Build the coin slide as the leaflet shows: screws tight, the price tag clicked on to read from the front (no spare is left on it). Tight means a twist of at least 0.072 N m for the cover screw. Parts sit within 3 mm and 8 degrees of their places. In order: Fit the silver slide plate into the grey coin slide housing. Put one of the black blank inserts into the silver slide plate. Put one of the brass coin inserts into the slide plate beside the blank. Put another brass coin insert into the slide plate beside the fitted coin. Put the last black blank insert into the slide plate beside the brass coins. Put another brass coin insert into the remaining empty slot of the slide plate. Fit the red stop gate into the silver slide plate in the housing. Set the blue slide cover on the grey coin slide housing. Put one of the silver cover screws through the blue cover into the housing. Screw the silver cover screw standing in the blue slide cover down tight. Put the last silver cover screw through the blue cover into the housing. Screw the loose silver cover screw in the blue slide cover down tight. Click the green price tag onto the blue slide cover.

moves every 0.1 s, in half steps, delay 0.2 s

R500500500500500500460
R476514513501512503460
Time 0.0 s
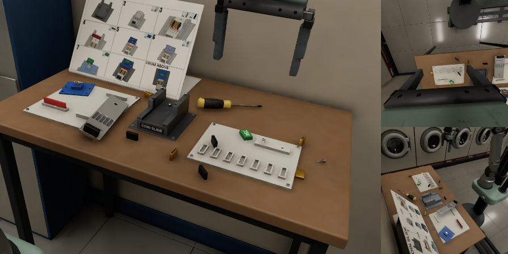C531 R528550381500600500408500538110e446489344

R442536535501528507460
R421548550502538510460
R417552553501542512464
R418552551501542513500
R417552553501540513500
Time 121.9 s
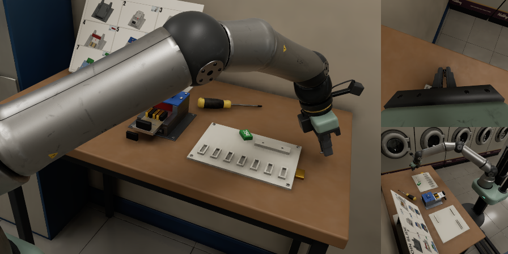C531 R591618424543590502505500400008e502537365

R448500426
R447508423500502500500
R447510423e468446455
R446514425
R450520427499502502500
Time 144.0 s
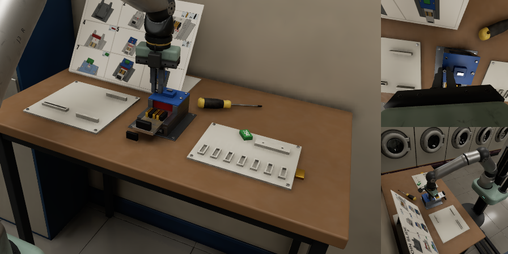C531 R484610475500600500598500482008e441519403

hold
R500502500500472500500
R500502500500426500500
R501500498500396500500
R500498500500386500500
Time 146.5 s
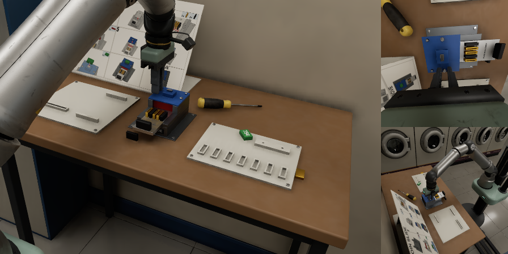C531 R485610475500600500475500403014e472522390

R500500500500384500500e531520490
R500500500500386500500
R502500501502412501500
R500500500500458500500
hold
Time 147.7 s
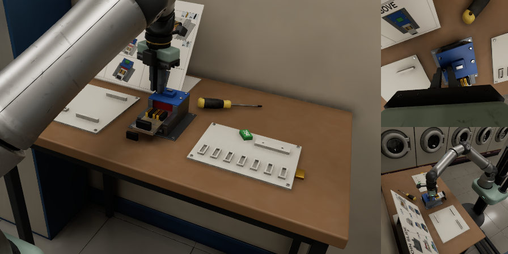C531 R485610475500600500581500441014e481528387

hold
R500500500500500500486
hold
R500500500
hold
R500500500500526500500
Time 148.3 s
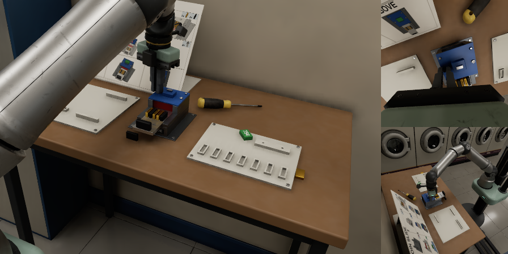C531 R484610475500600500581500441008e481528387

R500500500500574500500
R500500500500606500500
R500500500500614500500
R500500500500616500500
R500500500500616500500e478484505
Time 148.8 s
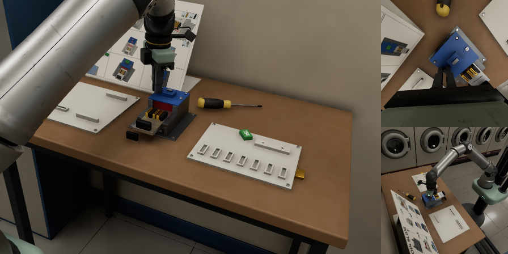C531 R484610475500600500533500406008e478526388

R500500500500616500500
R500500500500614500500
R500500500500614500500
R500500500500616500500
R500500500498616499500
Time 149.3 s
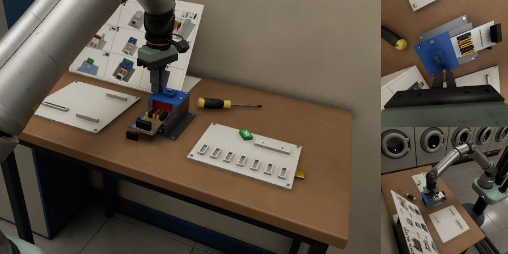C531 R484610475500600500422500437008e469520391

R500500500498616499500
R500500500500616500500
R500500500500614500500e477494507
R500500500500614500500
R500500500500616500500
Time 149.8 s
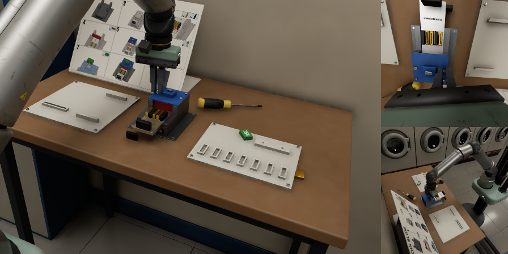C531 R484610475500600500406500533008e461518394

R500500500500616500500
R500500500500614500500
R500500500500614500500
R500500500500616500500
R500498500500616500500
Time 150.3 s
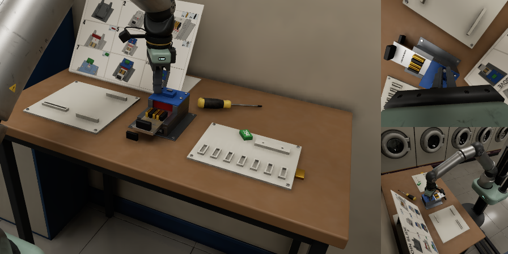C531 R484610475500600500500500600008e452517397

R500498500500616500500
R500498500500616500500
R500498500500614500500e476502509
R500498500500614500500
R500498500500616500500
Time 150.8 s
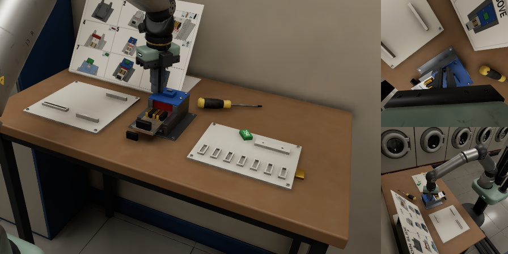C531 R484610475500600500585500553008e446518400

R500498500500590500500
R500498500500540500500
hold
hold
R500498500500500500500
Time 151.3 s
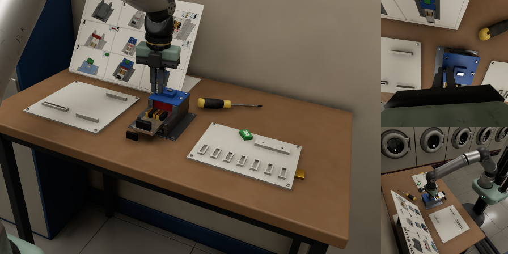C531 R484610475500600500598500483008e440519403

hold
R500498500500500500510
R500498500500500500506
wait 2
R498502499498474499500
R498502499498426499500
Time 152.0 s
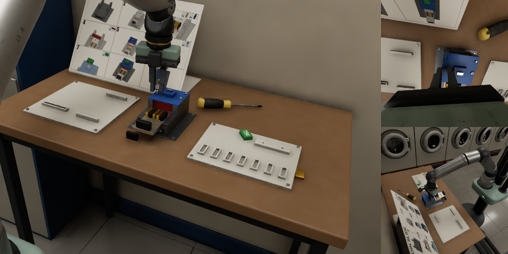C531 R485610475500600500598500482014e440518403

R502500501500394500500
R503498499502386501500
R500500500500384500500
R500500500500384500500e533498484
R500500500500384500500
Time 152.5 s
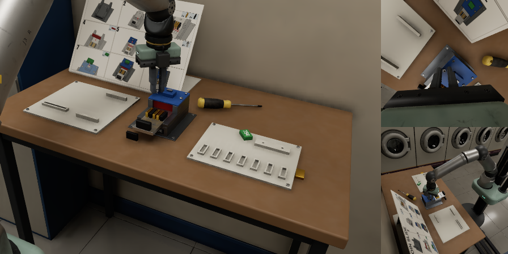C531 R484610475500600500586500551014e445518401

R501498498500384500500
R499500502500386500500
R500502500500386500500
R500500500500384500500
R500500500500384500500
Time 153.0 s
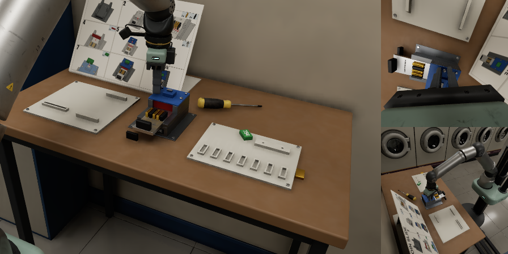C531 R484610475500600500481500598014e455517396

R500500500500384500500
R500500500500386500500
R500500500500384500500e534508489
R500500500498384499500
R501500498500386500500
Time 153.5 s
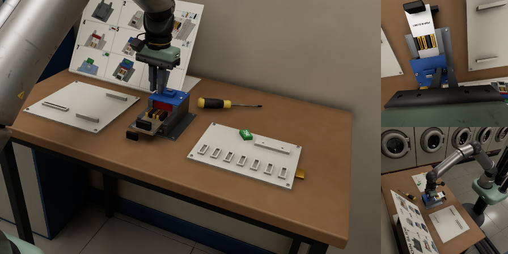C531 R484610475500600500407500536014e461518394

R500502500500384500500
R500500500500384500500
R499500502500384500500
R500500500500386500500
R500500500500386500500e534516489
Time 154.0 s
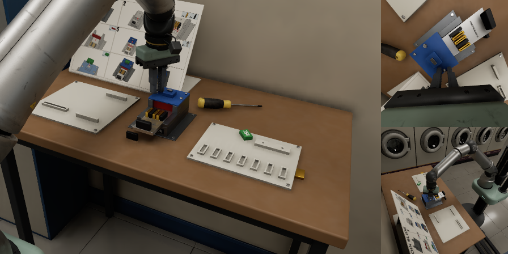C531 R484610475500600500436500423014e470521391

R500500500500384500500
R501502498500384500500
R500500500500384500500
R500500500500384500500
R502500501500412500500
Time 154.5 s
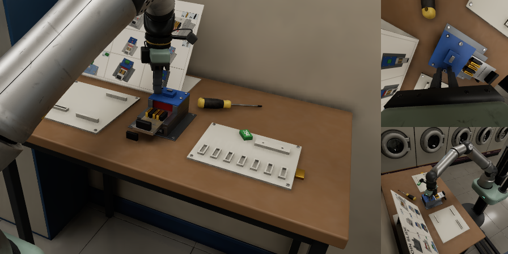C531 R484610475500600500541500409014e478526388

R500500500500460500500
hold
hold
R500500500500500500486
hold
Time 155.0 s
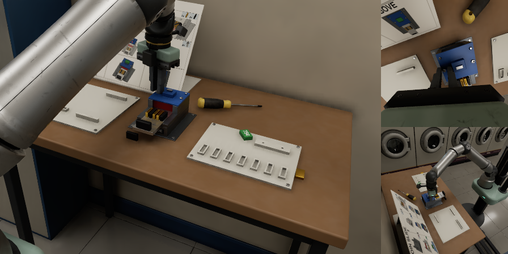C531 R484610475500600500580500441014e481528388

hold
hold
R500500500500508500500
R500500500500550500500
R500500500500594500500e483486503
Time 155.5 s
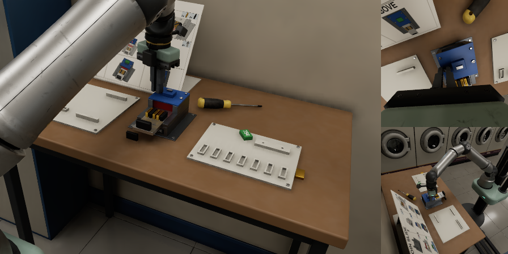C531 R484610475500600500581500441007e481528387

R500500500500612500500
R500502500500614500500
R500502500500616500500
R500502500500616500500
R500502500500614500500
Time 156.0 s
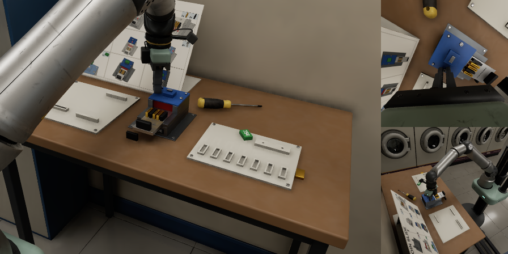C531 R484610475500600500511500401007e476524389

R500502500500614500500
R500502500498616499500
R500502500498616499500e476494509
R500502500500616500500
R500502500500614500500
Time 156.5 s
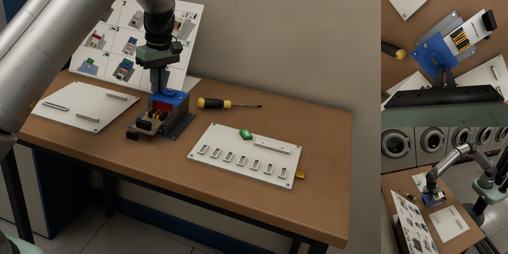C531 R484610475500600500415500447007e467520392

R500502500500614500500
R500502500500616500500
R500502500500616500500
R500502500500616500500
R500502500500616500500
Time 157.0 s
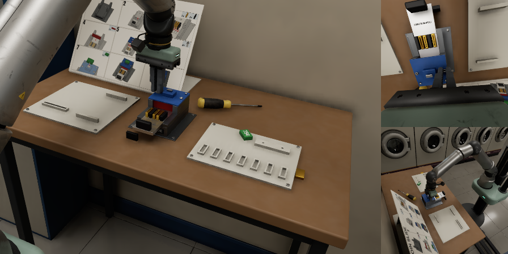C531 R484610475500600500422500562007e458518395

R500502500500614500500
R500502500500614500500
R500502500500616500500
R500502500500616500500
R500502500500614500500e478502510
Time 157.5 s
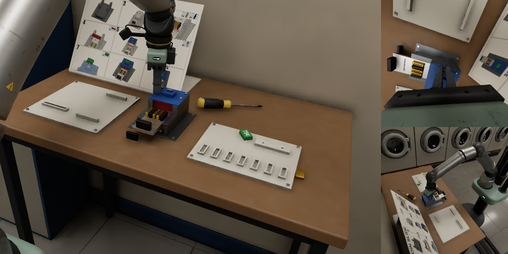C531 R484610475500600500511500599007e451517398

R500502500500616500500
R500502500500616500500
R500502500500616500500
R500502500500608500500
R500502500500566500500
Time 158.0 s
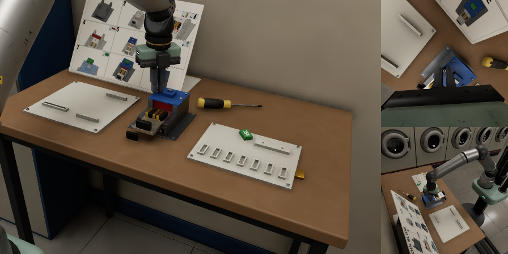C531 R484610475500600500594500533007e444518401

hold
hold
hold
R500502500500500500510
R500502500500500500506
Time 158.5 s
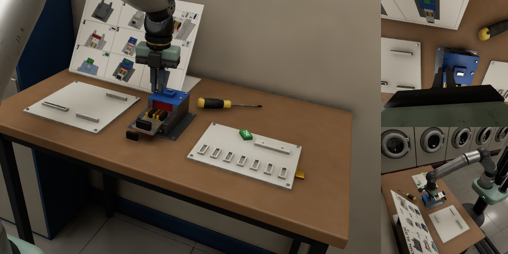C531 R484610475500600500598500482007e440519403

hold
hold
R500500500500474500500
R500500500500426500500
R500498500500394500500
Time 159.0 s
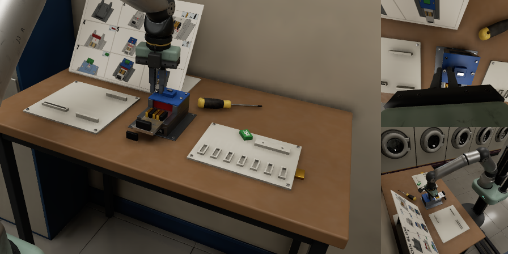C531 R484611475500600500600500491013e441519402

R500498500500384500500
R500500500500384500500
R500500500500386500500
R500500500500386500500e533498484
R502500501500384500500
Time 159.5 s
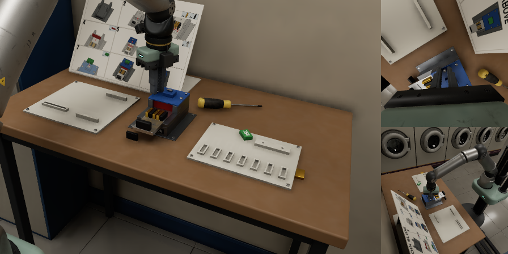C531 R484611475500600500564500577013e447518400

R502500501500384500500
R498500499500384500500
R498500499500386500500
R500500500500386500500
R500500500500384500500
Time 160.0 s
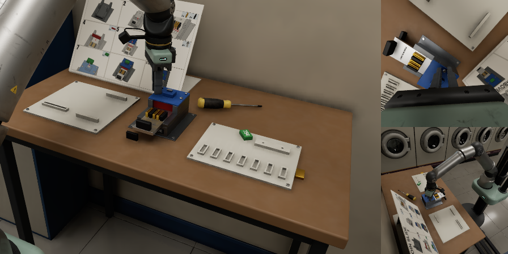C531 R484610475500600500459500591013e455517396

R503500499500384500500
R500500500500386500500
R500500500500386500500
R500500500500384500500e536510488
R500502500500384500500
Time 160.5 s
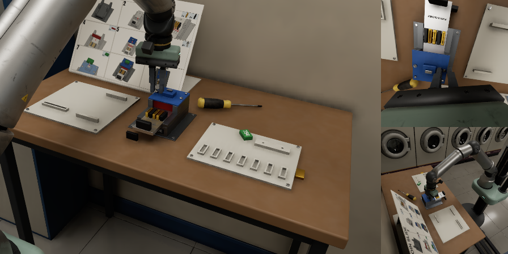C531 R484610475500600500400500492013e464519393

R500502500500384500500
R498500499500384500500
R500500500500386500500
R500500500500386500500
R500500500500384500500
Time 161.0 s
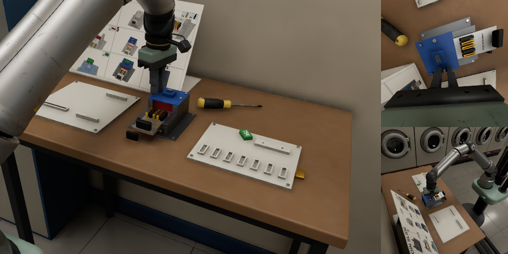C531 R484610475500600500454500411013e471522390

R502500501500384500500
R500500500500386500500e531520490
R500502500500386500500
R500500500502412501500
R500500500500458500500
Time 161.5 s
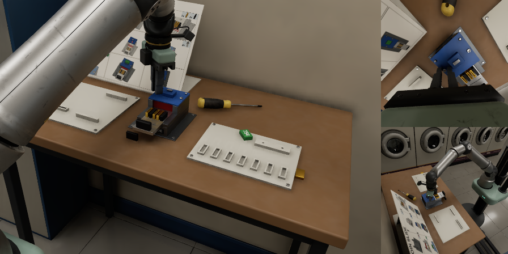C531 R484610475500600500560500420013e479526388

hold
hold
hold
R500500500502502501487
hold
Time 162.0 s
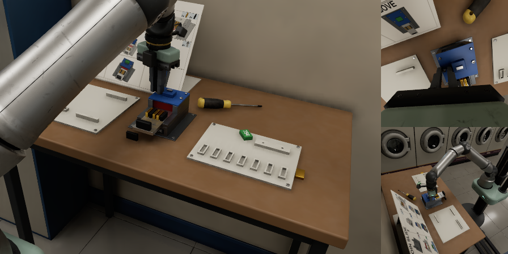C531 R485610475500600500581500441013e481528388

R500500500500500500500
hold
R500500500500526500500
R500500500500574500500
R500500500500606500500
R500500500500614500500
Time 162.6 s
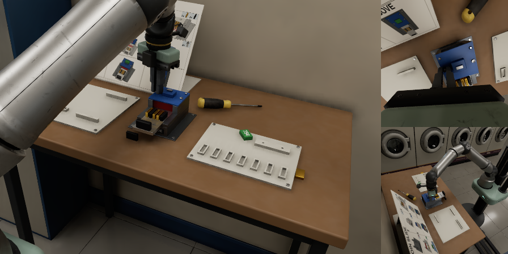C531 R484611475500600500575500434008e481528387

R500500500498616499500
R500500500498616499500e474488508
R500500500500616500500
R500500500500616500500
R500500500500614500500
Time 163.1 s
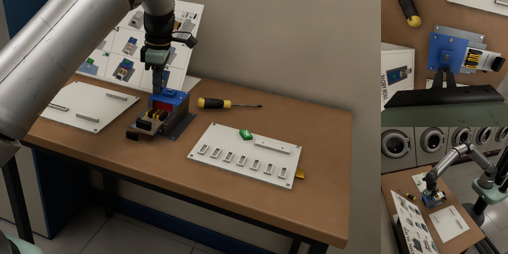C531 R484611475500600500478500403008e473523390

R500500500500614500500
R500500500500616500500
R500500500500616500500
R500498500500614500500
R500498500500616500500
